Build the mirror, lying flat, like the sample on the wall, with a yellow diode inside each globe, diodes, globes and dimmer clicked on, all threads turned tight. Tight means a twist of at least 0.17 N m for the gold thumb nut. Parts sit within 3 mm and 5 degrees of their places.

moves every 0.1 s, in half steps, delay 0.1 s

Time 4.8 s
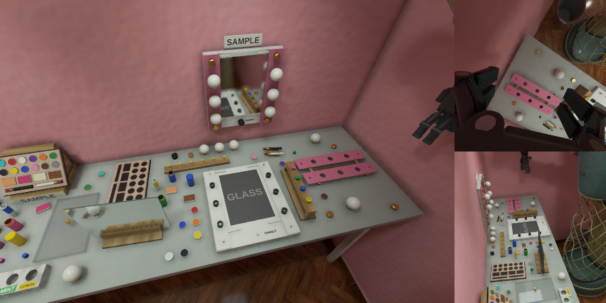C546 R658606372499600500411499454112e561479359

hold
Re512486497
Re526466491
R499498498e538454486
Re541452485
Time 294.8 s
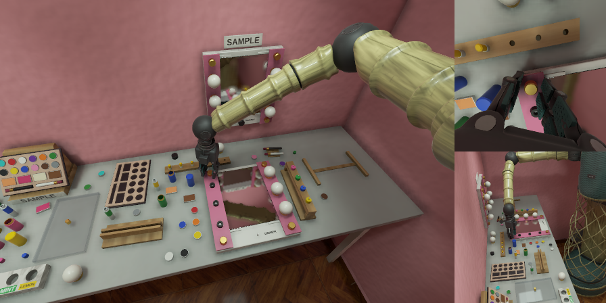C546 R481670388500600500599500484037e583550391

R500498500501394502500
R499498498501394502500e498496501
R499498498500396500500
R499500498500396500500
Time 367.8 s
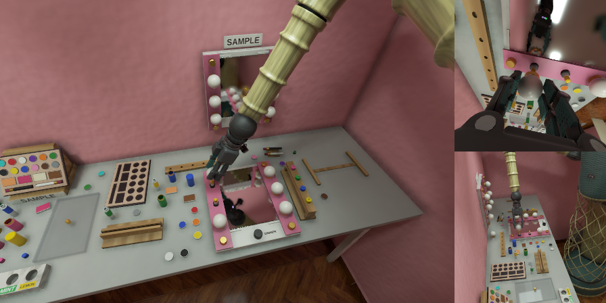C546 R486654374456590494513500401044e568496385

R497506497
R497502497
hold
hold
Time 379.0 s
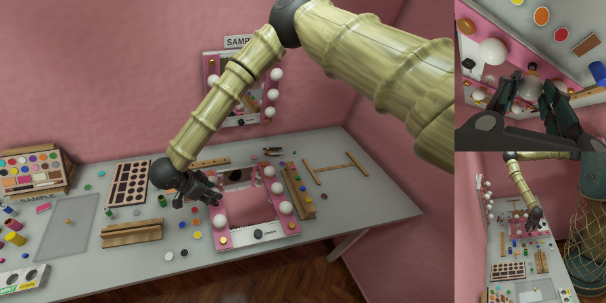C546 R485657351545585529446500584044e538532386

R508520500
R504524499
R499522498
R500520500
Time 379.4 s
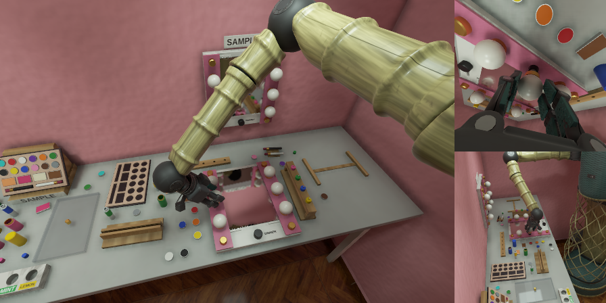C546 R487661351545585529446500584044e538535386

R502516499500490500500
R503514497501482502500e496508501
R501512496501478502500e496510501
R501514498500478500500e493504498
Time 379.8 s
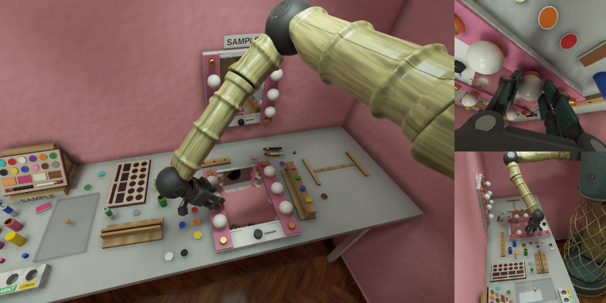C546 R487665351542585533439500579044e537537385

R500514500500486500500e491504496
R500518500e495510497
R500524500
R502528501
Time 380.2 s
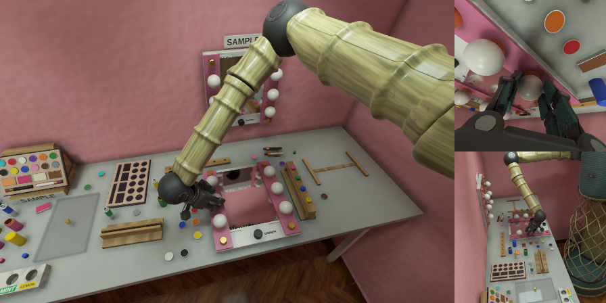C546 R487666351539584537433499574044e535537385

R502528501
R502528501
hold
hold
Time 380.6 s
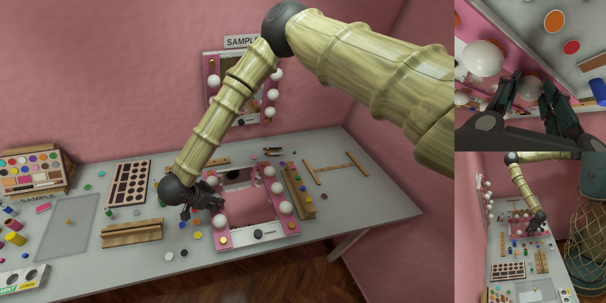C546 R487666351540583538433499574044e534538384

R502512501
R502498501
R502496501
hold
hold
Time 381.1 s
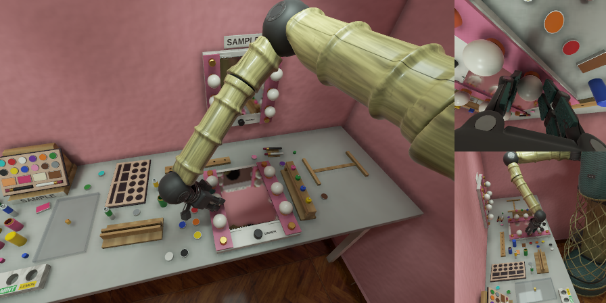C546 R487666351539585536433499574044e536537385

R502496499499500498512
hold
R500498500
hold
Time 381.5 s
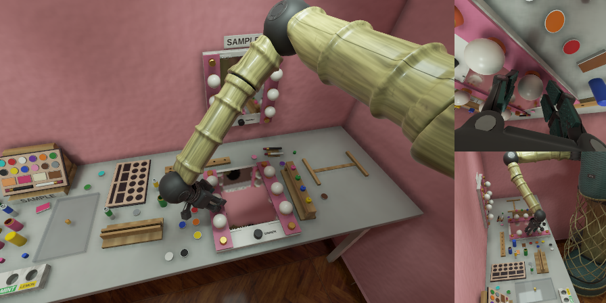C546 R487666351539585536433499574056e536537385

hold
hold
R499466498
R501432498
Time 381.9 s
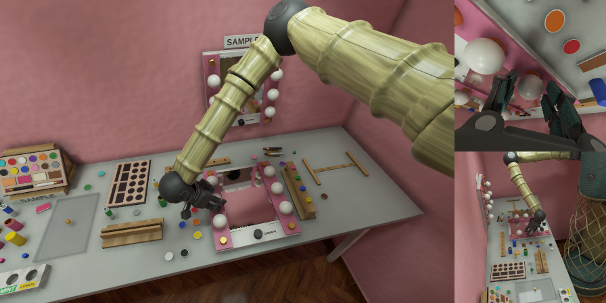C546 R487666351539585536433500574056e536537385

R503406487e529448507
R507398471499500498534e526446505
R509404448499492498500e510444499
R513418428500486500500e492450492
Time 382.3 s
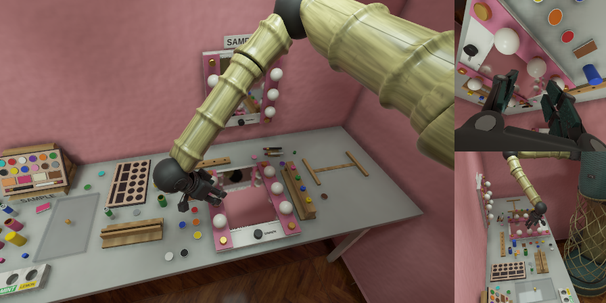C546 R488648348539585536432500574059e541526386

R519434412502484499500e476466488
R520444405501486498500e463476485
R518460421499488498500
R514474444499492498500
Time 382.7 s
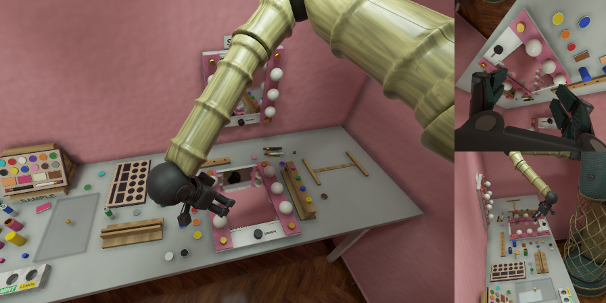C546 R491632331534585541425499566090e537518384

R508484467499496498500
R504492482499498498500
R500496492
hold
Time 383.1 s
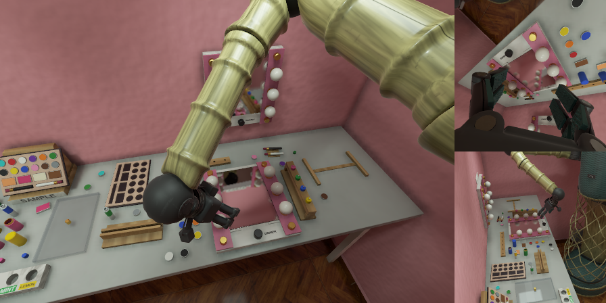C546 R493628322533585542422499562090e533516382

R499500498
hold
hold
hold
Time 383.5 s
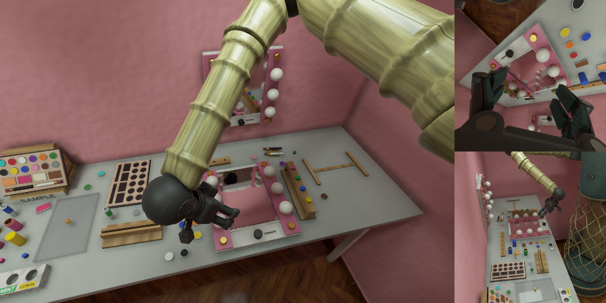C546 R493628322533585542422500562090e532516382

hold
hold
hold
hold
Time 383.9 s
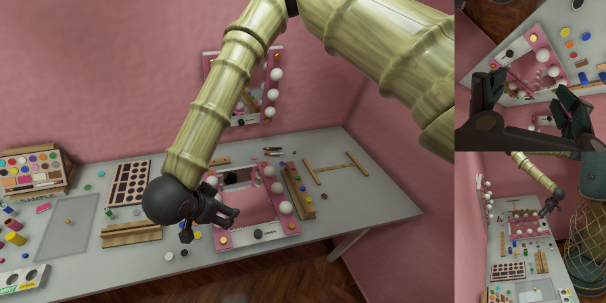C546 R493628322533585542422500562090e532516382

done
